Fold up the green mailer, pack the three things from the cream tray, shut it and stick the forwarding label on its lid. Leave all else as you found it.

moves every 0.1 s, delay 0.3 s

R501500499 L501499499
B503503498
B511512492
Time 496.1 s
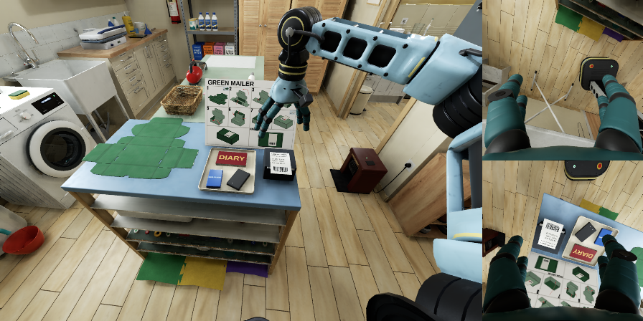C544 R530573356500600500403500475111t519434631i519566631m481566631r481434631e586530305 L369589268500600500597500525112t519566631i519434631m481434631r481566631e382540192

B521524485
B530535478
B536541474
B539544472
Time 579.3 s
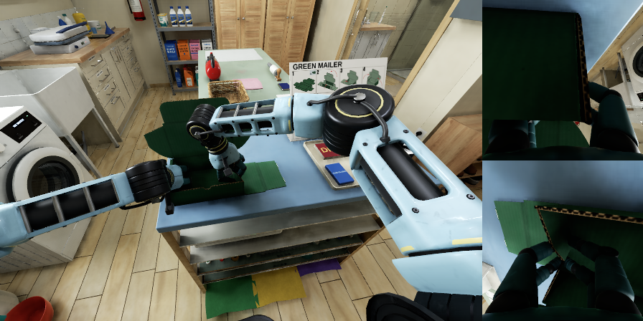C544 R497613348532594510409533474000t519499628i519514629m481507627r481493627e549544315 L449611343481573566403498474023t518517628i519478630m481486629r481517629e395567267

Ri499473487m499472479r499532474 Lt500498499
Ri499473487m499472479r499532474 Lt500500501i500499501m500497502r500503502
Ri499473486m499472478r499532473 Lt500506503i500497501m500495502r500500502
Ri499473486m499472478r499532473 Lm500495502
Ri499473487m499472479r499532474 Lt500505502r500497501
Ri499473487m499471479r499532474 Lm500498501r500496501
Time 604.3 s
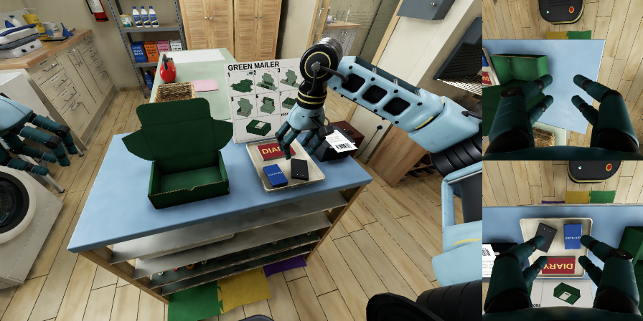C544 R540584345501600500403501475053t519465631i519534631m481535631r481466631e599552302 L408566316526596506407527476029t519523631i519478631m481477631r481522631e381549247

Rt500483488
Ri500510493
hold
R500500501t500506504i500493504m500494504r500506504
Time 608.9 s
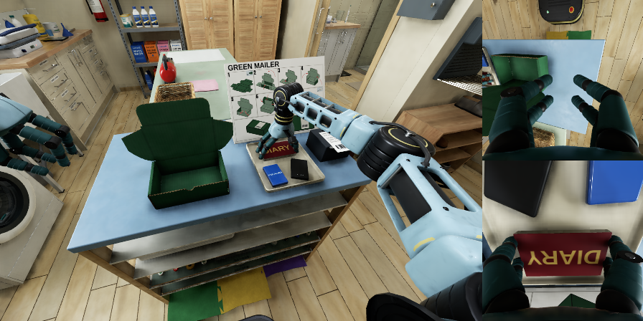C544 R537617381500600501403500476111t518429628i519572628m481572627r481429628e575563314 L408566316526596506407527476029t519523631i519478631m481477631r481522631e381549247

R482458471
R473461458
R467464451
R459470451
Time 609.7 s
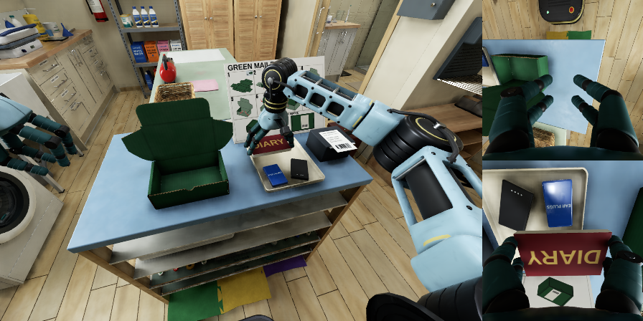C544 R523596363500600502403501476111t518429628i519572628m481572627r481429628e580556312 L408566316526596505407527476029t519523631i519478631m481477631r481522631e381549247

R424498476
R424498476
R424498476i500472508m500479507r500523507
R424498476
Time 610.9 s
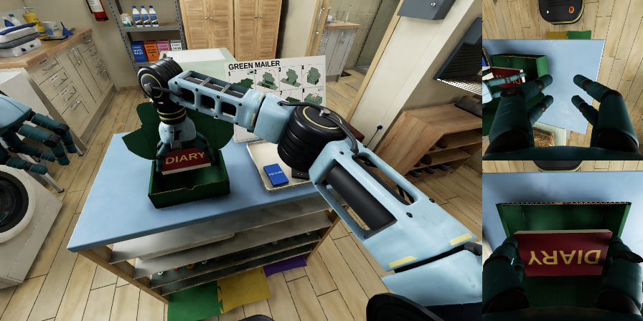C544 R463592343500600500403500475111t518429628i519572628m481572627r481429628e532550311 L408565316526596506407527476029t519523631i519478631m481477631r481522631e381549247

R501508499
R501522500
R501536500
R501544500
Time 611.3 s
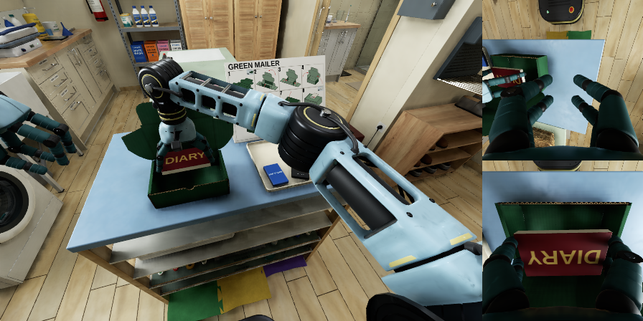C544 R463592343500600500403500474111t518429628i519572628m481572627r481429628e532550311 L408565316526596506407527476029t519523631i519478631m481477631r481522631e382549247

R501543500
R501539500
R502532499
R502524499
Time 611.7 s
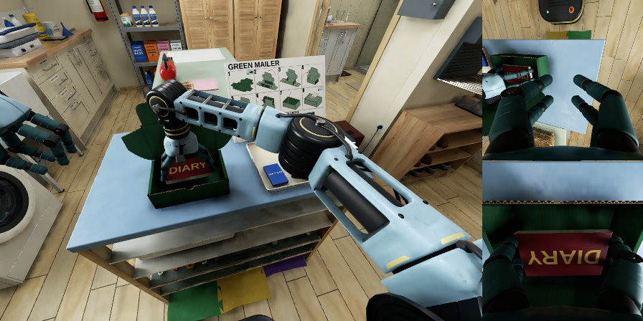C544 R462606343500600500403500474111t518429628i519572628m481572627r481429628e533557312 L408565316526596506407527476029t519523631i519478631m481477631r481522631e382549247

R502515499
R501507499
R501502499
Ri500471508m500480507r500524507
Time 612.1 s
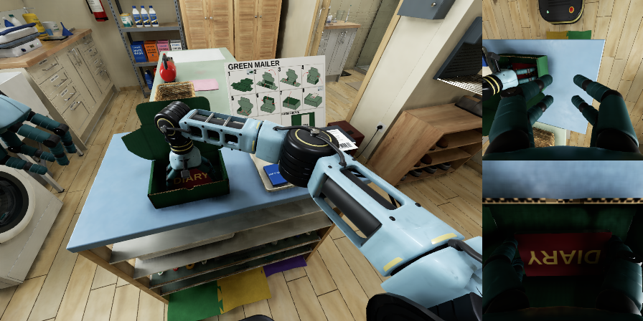C544 R462616343500600500403500474111t518429628i519572628m481572627r481429628e533561312 L408565316526596506407527476029t519523631i519478631m481477631r481522631e381549247

hold
hold
R501499499
hold
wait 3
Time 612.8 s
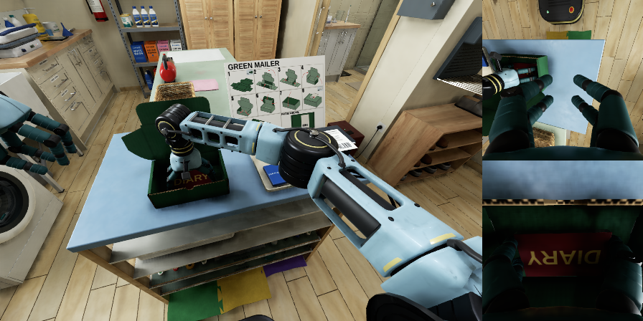C544 R462616343500600500403500474111t518429628i519572628m481572628r481429628e533561312 L408565316526596506407527476029t519523631i519478631m481477631r481522631e381549247

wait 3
R501501499t500510504i500480507m500487505r500517506
R501502499500501500500t500503501i500494502m500496501r500505502
Rt500499499i500501499m500501499r500499499
Rt500497498i500503498m500503498r500497498
R502501500500501500500t500495497i500506496m500505497r500495496
R502497500t500494496i500506496m500505497r500494496
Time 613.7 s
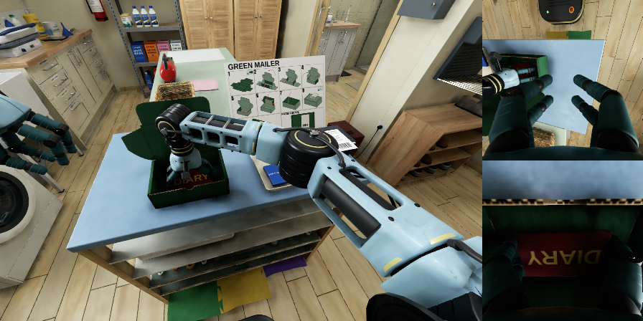C544 R462616343500600500403500475111t518428628i519572628m481573627r481429628e533561312 L408565316526596506407527476029t519523631i519478631m481477631r481522631e381549247

R502478499t500496497i500504497
R501456499500499500500t500498499i500501499m500502499r500498499
R501440499
R501439499
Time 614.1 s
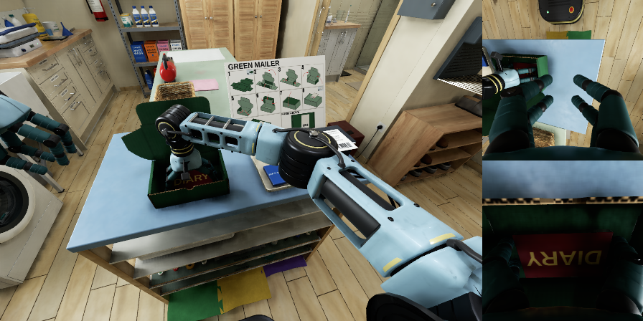C544 R462616343500600500403500476111t518422624i519578624m481578624r481423624e533561312 L408565316526596505407527476029t519523631i519478631m481477631r481522631e382549247

R502457498
R502478498m500499500
hold
hold
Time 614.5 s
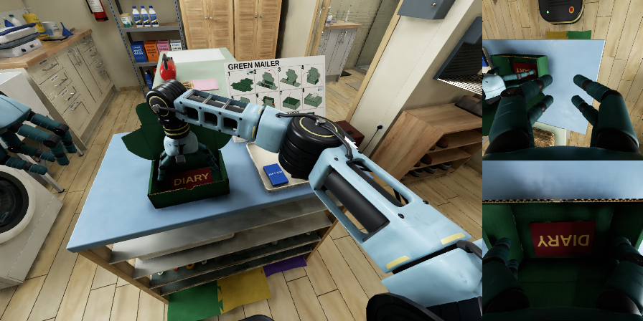C544 R462600343500600500403500475111t518421623i519579623m481579623r481422623e532553312 L408565316526596506407527476029t519523631i519478631m481477631r481522631e381549247

R501500499
hold
R505500499t500507504i500494504m500495503r500506504
R524498500500499500500t500513508i500488508m500489507r500512508
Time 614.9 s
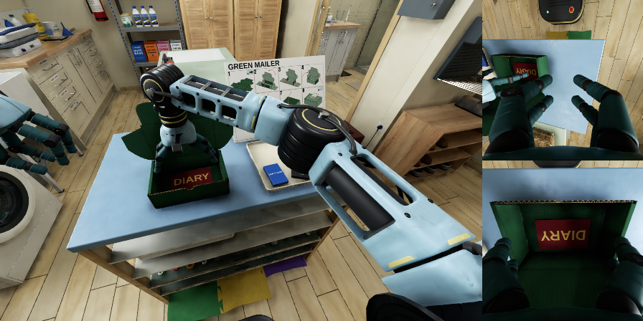C544 R462594343500600500403500475111t518421623i519579623m481578623r481422623e532551311 L408565316526596506407527476029t519523631i519478631m481477631r481522631e382549247

R546497501t500512507i500488507r500512507
R563496502t500511504i500487504m500490505r500512504
R569496502499499500500t500512501i500486502m500489503r500513502
R570495502499499500500t500513500m500489501r500513500
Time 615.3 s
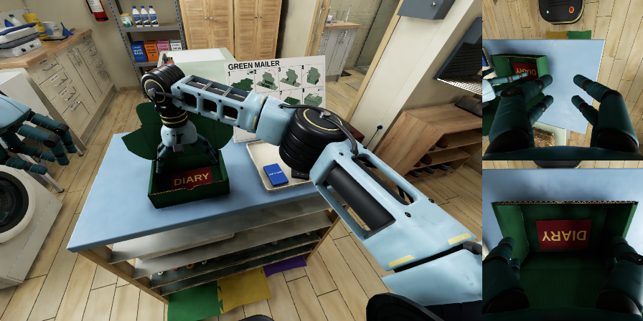C544 R464594343500600500403500474111t518427627i519574626m481574626r481426627e534551312 L408565316526596506407527476029t519523631i519478631m481477631r481522631e382549247

R569495501t500512500i500487500m500487500r500512500
R569496501499499499500t500512500i500488500m500488500r500511500
R569497502499498499500t500511500i500489500m500488500r500512500
R568499505t500505500i500495500m500489500r500505500
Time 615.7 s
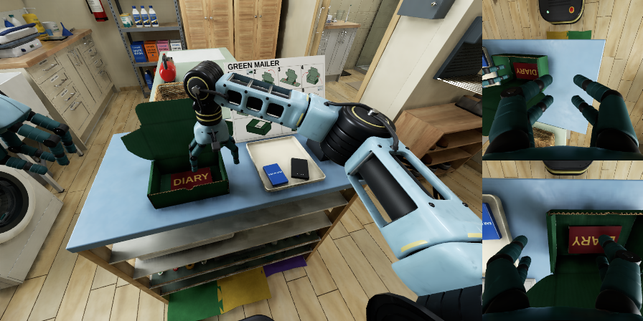C544 R489593344499600501404499473096t518445631i519557631m481559631r481444631e562553316 L408565316526596506407527476029t519523631i519478631m481477631r481522631e381549247

R567501508t500503500i500495500m500495500r500505500
R567505511499499499500i500496500m500495500r500503500
R563507513t500505500i500494500m500495500r500506500
R545506510t500501500i500498500m500498500r500502500
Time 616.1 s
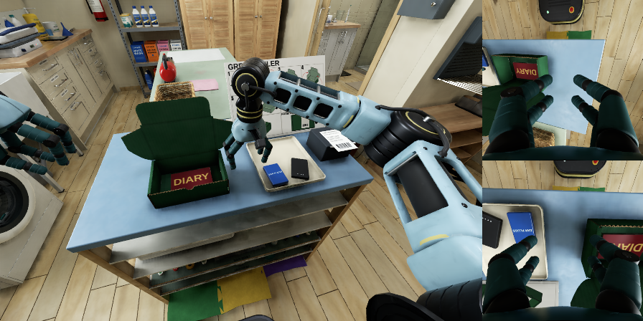C544 R512592345499600501404499471074t518456631i519546631m481546631r481454631e582554312 L408565316526596506407527476029t519523631i519478631m481477631r481522631e381549247

Rt500505500i500493500m500493500r500507500
Rt500499500i500501500m500501500r500499500
Rm500501500r500499500
Ri500503500
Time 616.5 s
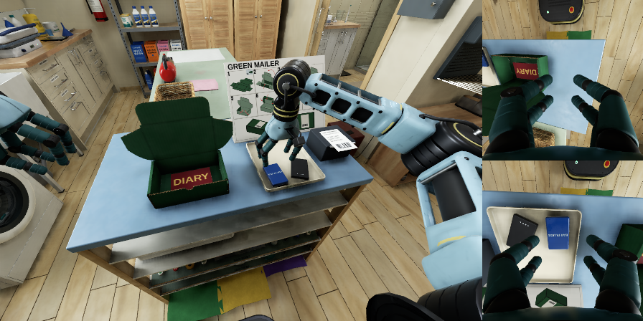C544 R530594349499600500404499470067t518459631i519542631m481542631r481458631e592556307 L408565316526596506407527476029t519523631i519478631m481477631r481522631e381549247

R501502500t500500499i500500499m500499500r500500499
R500514504503500501500t500501500i500499500m500499500r500501500
R499528508505500501500
R499538510507500502500
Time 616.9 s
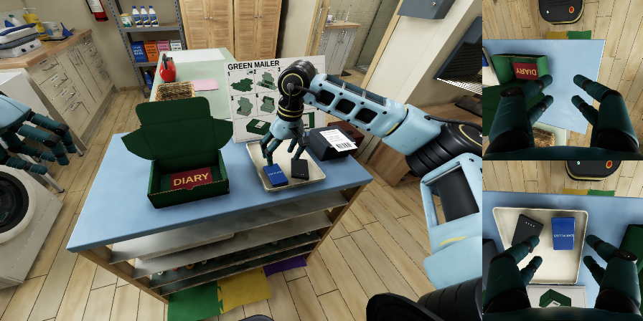C544 R531594349500600500404500471067t518458631i519542631m481542631r481458631e593556306 L408565316526596506407527476029t519523631i519478631m481477631r481522631e381549247

R499539510507500502500
R500533507
R500525503
R500520500
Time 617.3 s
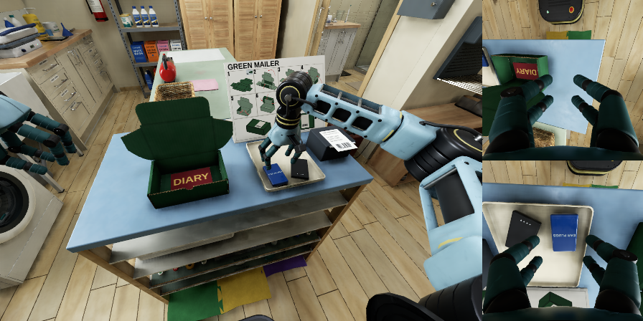C544 R531604353499600505404500471066t518459631i519541631m481541631r481459631e594560306 L408565316526596506407527476029t519523631i519478631m481477631r481522631e381549247

R500517499501500500500
R500512499
R501506499
hold
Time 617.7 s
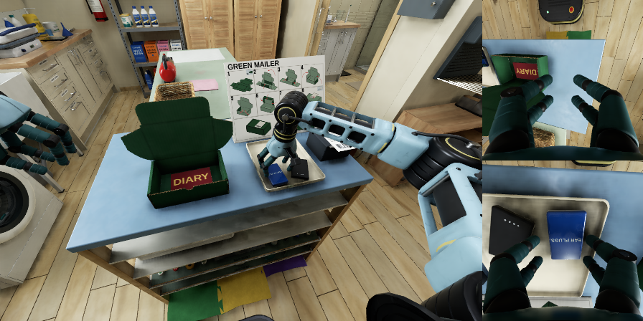C544 R531613354498600508404500471065t518459631i519541631m481541631r481459631e594563305 L408565316526596506407527476029t519523631i519478631m481477631r481522631e381549247

hold
hold
Rt500505500i500495500m500495500r500505500
hold
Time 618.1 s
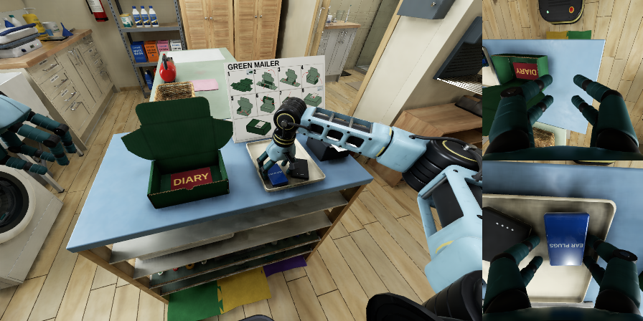C544 R531615354498600508404500471066t518459631i519541631m481541631r481459631e595563305 L408565316526596506407527476029t519523631i519478631m481477631r481522631e381549247

Rt500505500m500495500r500505500
Rt500505500i500495500m500495500r500505500
Rt500505500i500495500m500495500r500505500
Rt500505500i500495500m500495500r500505500
Rt500505500i500495500m500500499r500500499
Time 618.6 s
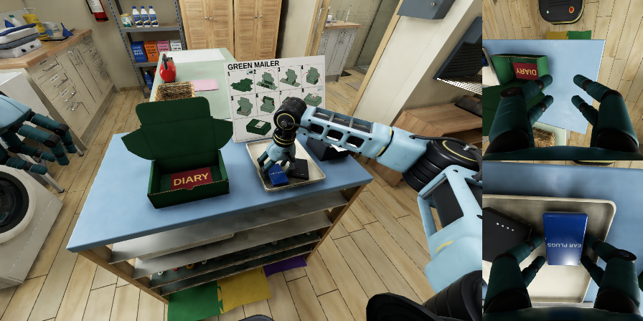C544 R531615354498600508404500470058t518464631i519538631m481536631r481464631e595563305 L408565316526596506407527476029t519523631i519478631m481477631r481522631e381549247

Rt500502500i500499500
Rt500505499i500491499m500491499r500509499
Rt500510498i500483497m500481497r500518497
Rt500515497i500476495m500475495r500524495
hold
Rm500477495
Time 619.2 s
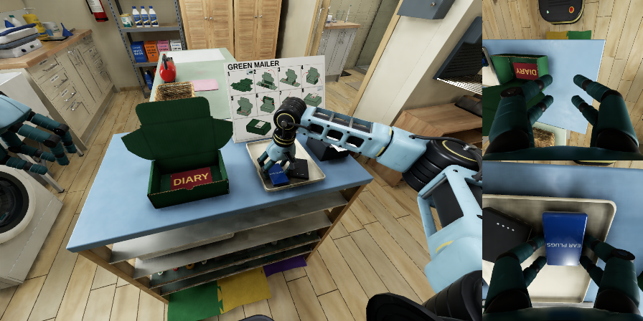C544 R531615354498600508404500470052t518468631i519536631m481535631r481466631e595563305 L408565316526596506407527476029t519523631i519478631m481477631r481522631e381549247

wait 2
R500486499
R499470499
R493455497
R484450495
R469453492500501500500
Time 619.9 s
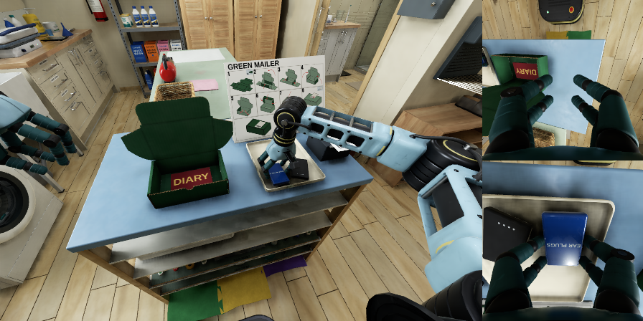C544 R531611354498600508404500471050t518468631i519535631m481534631r481467631e595562305 L408565316526596505407527476029t519523631i519478631m481477631r481522631e381549247

R456461491e464482518
R442475491
R433488491500501500500
R428496490
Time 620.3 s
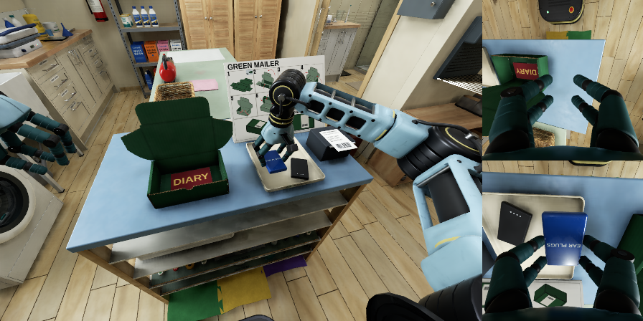C544 R524597353498600509404500471050t518468631i519535631m481534631r481467631e591558308 L408565316526596506407527476029t519523631i519478631m481477631r481522631e381549247

R426499490500501500500
R426499490500501501500
R425499490
R426499490501502501500
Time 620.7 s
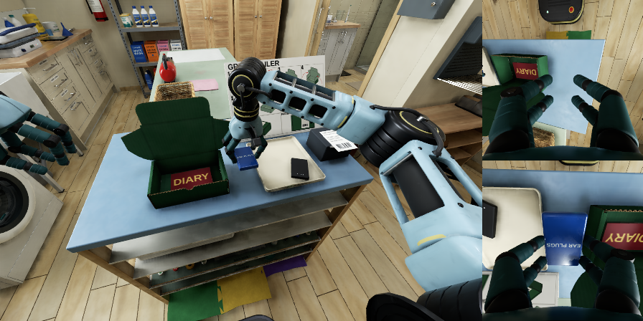C544 R501592350498600508404501472050t518468631i519535631m481534631r481467631e573554314 L408565316526596505407527476029t519523631i519478631m481477631r481522631e381549247

R426499490
R426499490
R430499491501501502500
R451499493
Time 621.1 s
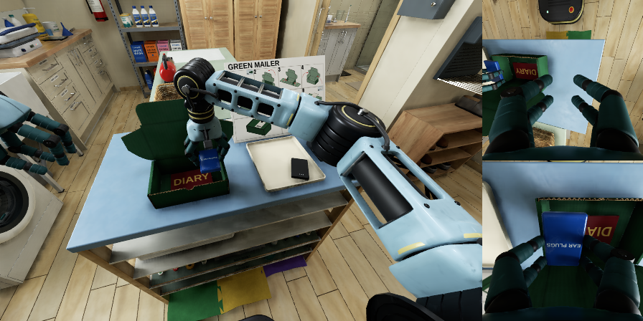C544 R472592347499600507403501474050t518468631i519535631m481534631r481467631e542551314 L408565316526596506407527476029t519523631i519478631m481477631r481522631e381549247

hold
R495500499502500501500
hold
hold
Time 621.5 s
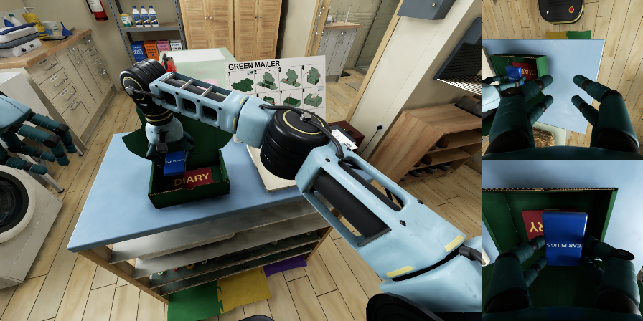C544 R453592344499600507403500475050t518468631i519535631m481534631r481467631e522549306 L408565316526596506407527476029t519523631i519478631m481477631r481522631e382549247

R502513498
R502527498501500501500
R503537498
R503538498
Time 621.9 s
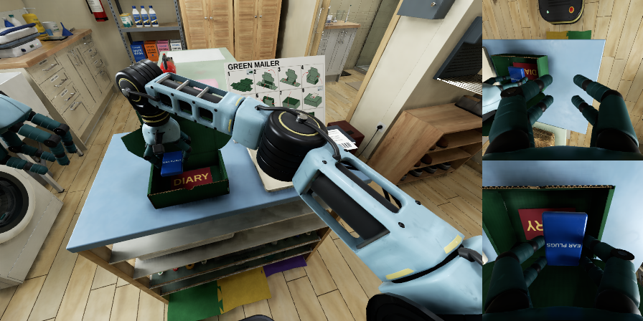C544 R452592345498600508403500475050t518468631i519535631m481534631r481467631e521549305 L408565316526596506407527476029t519523631i519478631m481477631r481522631e381549247

R503534498
R502528498
R502521498
R502515499
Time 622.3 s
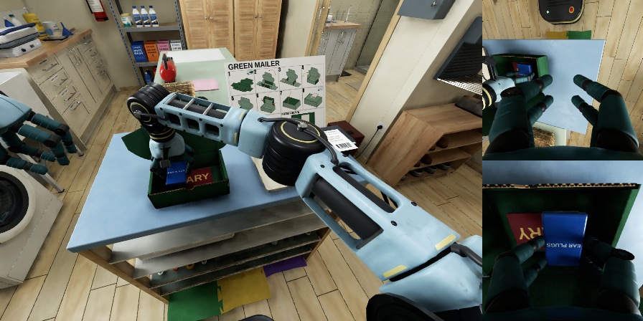C544 R453604344498600509403500475050t518468631i519535631m481534631r481467631e524554308 L408565316526596506407527476029t519523631i519478631m481477631r481522631e381549247

R502509499
hold
hold
hold
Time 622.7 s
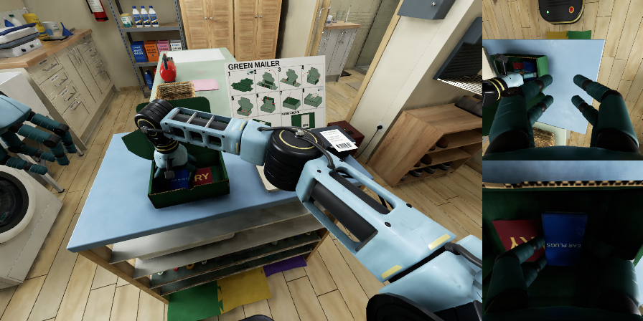C544 R453612344498600509403500475050t518468631i519535631m481534631r481467631e525559308 L408565316526596506407527476029t519523631i519478631m481477631r481522631e382549247

R501499499
hold
hold
hold
R502500499t500511498i500481497m500480496r500519496
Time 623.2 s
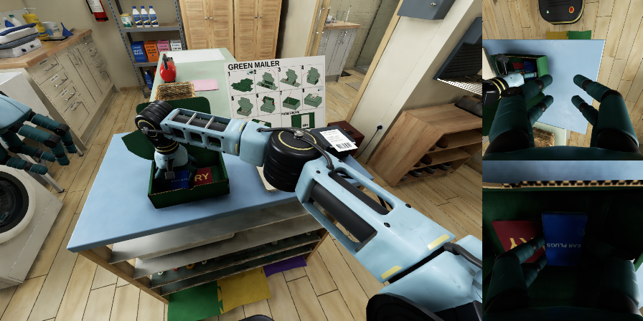C544 R453612344498600509403500475050t518469631i519535631m481534631r481467631e525559308 L408565316526596506407527476029t519523631i519478631m481477631r481522631e382549247

R502501499t500505499i500492499m500492499r500508499
Rt500499500i500501500m500501500r500499500
R502501500500501500500t500497500i500503500m500503500r500497500
Rt500495500i500504500m500504500r500495500
R502498500t500490500i500507500m500507500r500492500
R502483499t500489500r500494500
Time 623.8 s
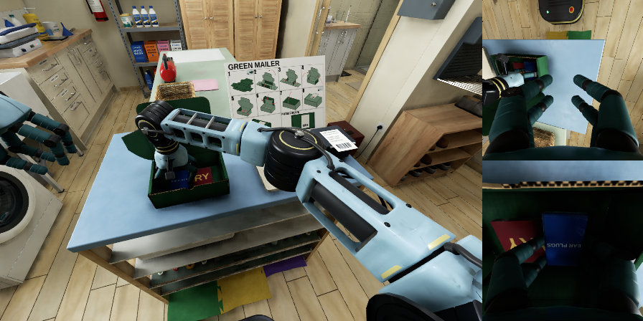C544 R453612344498600509403500475053t518468630i519538631m481536631r481466631e525559308 L408565316526596506407527476029t519523631i519478631m481477631r481522631e382549247

R501466499500499501500t500491500i500502500m500503500
R501453499t500498500
R501451498t500501500
R502465498
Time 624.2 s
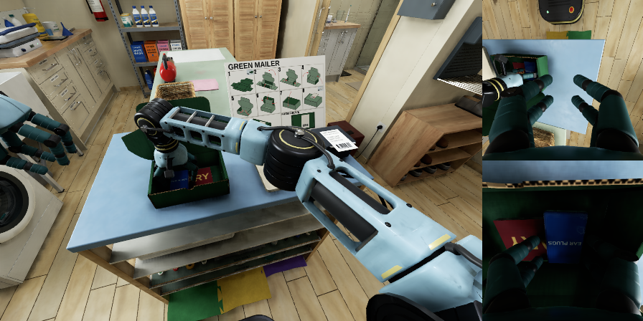C544 R453609344498600509403500476069t518458630i519543631m481542631r481459631e525558308 L408565316526596505407527476029t519523631i519478631m481477631r481522631e382549247

hold
hold
hold
R501499499
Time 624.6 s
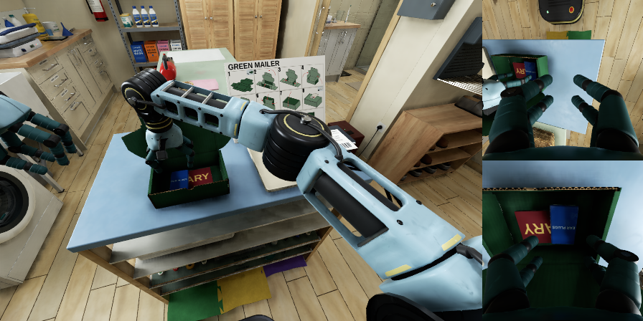C544 R453595344497600509403499475068t518458630i519542631m481542631r481459631e524551308 L408565316526596506407527476029t519523631i519478631m481477631r481522631e382549247

hold
hold
R526498500499502500500t500499500i500501500m500502500r500498500
R551497501499505500500
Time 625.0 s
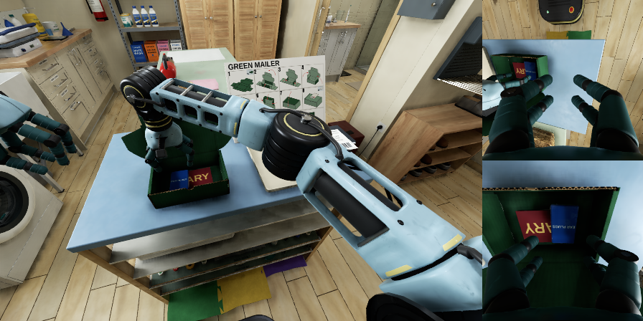C544 R453595344497600509403500475068t518458630i519542631m481542631r481459631e524550307 L408565316526596506407527476029t519523631i519478631m481477631r481522631e382549247

R572496502498507500500
R577496502498508500500
R577496501497508499500
R575496500497508499500
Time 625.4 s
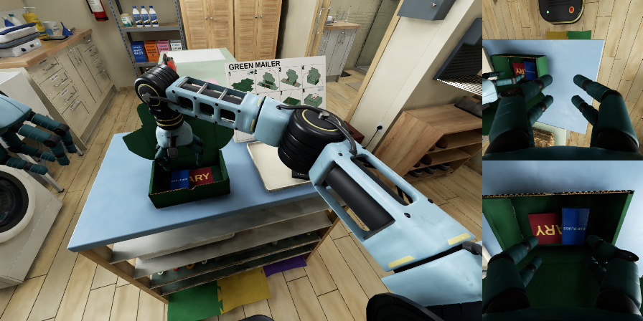C544 R466594345497600509402499479070t518457630i519543631m481543631r481457631e539551314 L408565316526596506407527476029t519523631i519478631m481477631r481522631e382549247

R575496500497508499500
R575496501497508499500
R575497503497509499500
R575498505496509498500
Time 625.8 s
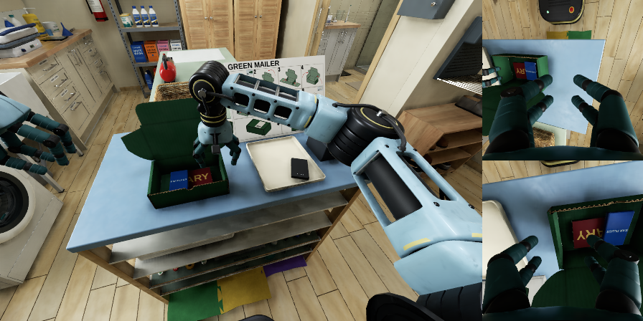C544 R491592345498600507401499489070t518457630i519543631m481543631r481457631e564553316 L408565316526596506407527476029t519523631i519478631m481477631r481522631e381549247

R574500509496508498500
R573502514497508499500
R573504516497508499500
R573505517498508499500
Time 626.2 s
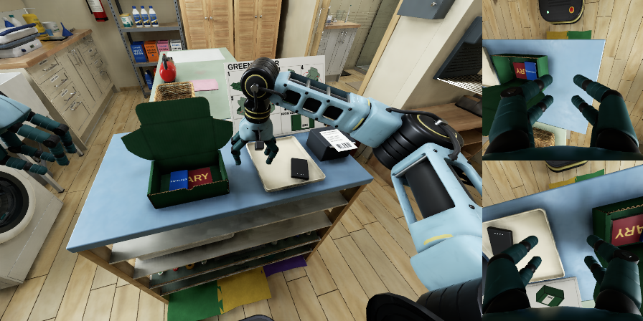C544 R517592347499600504400499499070t518457630i519543631m481543631r481457631e584555311 L408565316526596506407527476029t519523631i519478631m481477631r481522631e381549247

R573505518498508499500
R568505517498508499500
R548503511
R525501505
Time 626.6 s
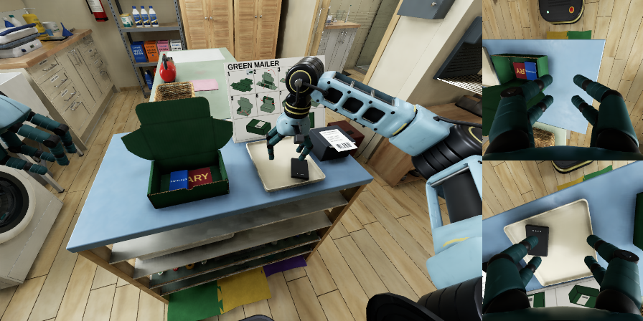C544 R538593352499600502400499507070t518457630i519543631m481543631r481457631e595556305 L408565316526596506407527476029t519523631i519478631m481477631r481522631e381549247

R507500501500501499500
hold
hold
R500514502500502500500
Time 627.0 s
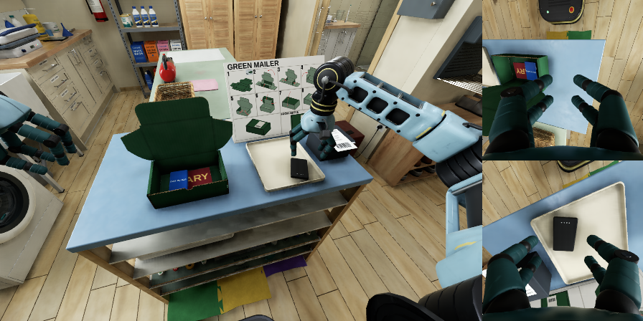C544 R554594356500600500401500513070t518457630i519543631m481543631r481457631e603556299 L408565316526596506407527476029t519523631i519478631m481477631r481522631e381549247

R499529505500504500500
R499540507500505500500
R499540506501505500500
R499533503
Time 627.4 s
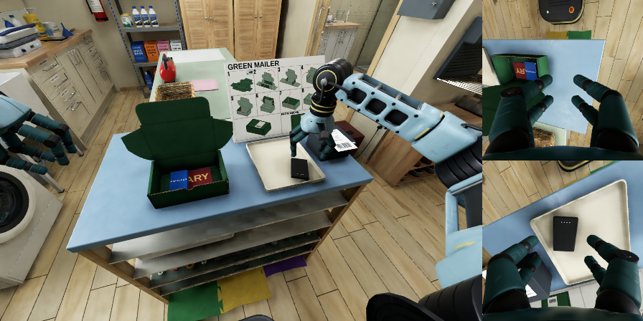C544 R554597357500600500401500514070t518457630i519543631m481543631r481457631e603557300 L408565316526596506407527476029t519523631i519478631m481477631r481522631e381549247

R500525501501502500500
R500519499
R500517499
R500511499
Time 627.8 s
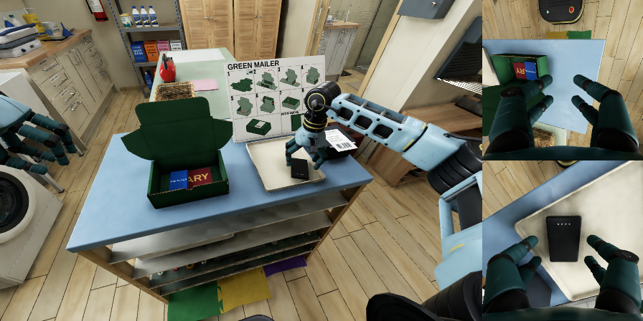C544 R553611359500600500402500519070t518457630i519543631m481543631r481457631e602561300 L408565316526596506407527476029t519523631i519478631m481477631r481522631e381549247

hold
hold
hold
Rt500506500i500494500m500495500r500506500
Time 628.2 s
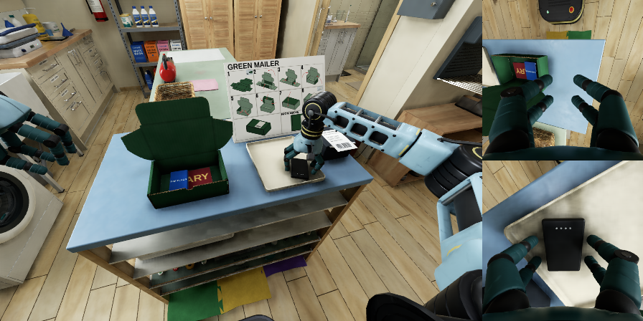C544 R553615359500600500402500520070t518457630i519543631m481543631r481457631e602563300 L408565316526596506407527476029t519523631i519478631m481477631r481522631e381549247

R500500499
Rt500506500m500495500
Rt500506500i500495500m500495500r500505500
Ri500495500m500495500r500505500
Rt500505500i500495500m500495500r500505500
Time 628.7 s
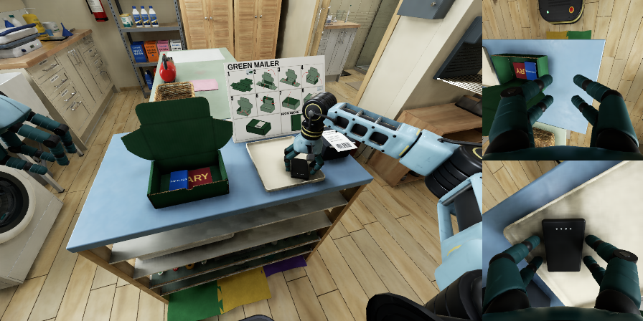C544 R553615359500600500402500520061t518462630i519539631m481540631r481461631e602563300 L408565316526596506407527476029t519523631i519478631m481477631r481522631e381549247

Rt500500501i500500501m500499500r500505500
Rt500503500i500494500m500494500r500505500
Rt500509499i500485498m500486498r500513498
Rt500515497i500476495m500477495r500521495
Rt500515497i500476495m500477495r500522495
Ri500477495
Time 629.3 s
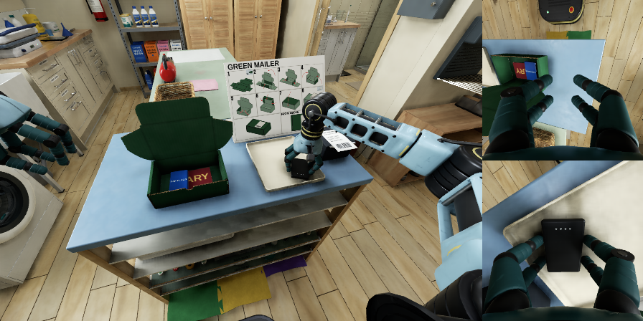C544 R553616359500600500402500520052t518467631i519535631m481535631r481467631e602563299 L408565316526596506407527476029t519523631i519478631m481477631r481522631e381549247

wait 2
R500484499
R498470498
R486462495500497500500e493486507
R471463491500495500500
R455466487500492500500
R444469485500491499500
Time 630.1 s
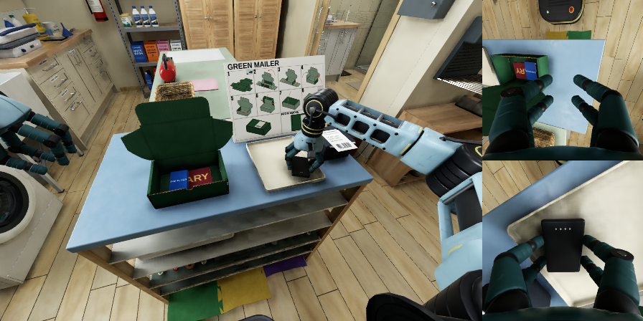C544 R553610358500600500402500519052t518467631i519535631m481535631r481467631e602561300 L408565316526596505407527476029t519523631i519478631m481477631r481522631e381549247

R439471483500490500500
R436474483500489500500
R433481486500489501500
R429490489500489500500
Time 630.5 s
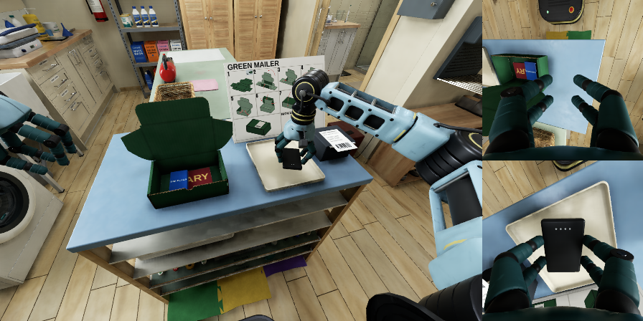C544 R540600355500600500401500512052t518467631i519535631m481535631r481467631e596558305 L408565316526596505407527476029t519523631i519478631m481477631r481522631e381549247

R426496491500489501500
R425498492500489501500
R425498492500488501500
R425498492501488501500
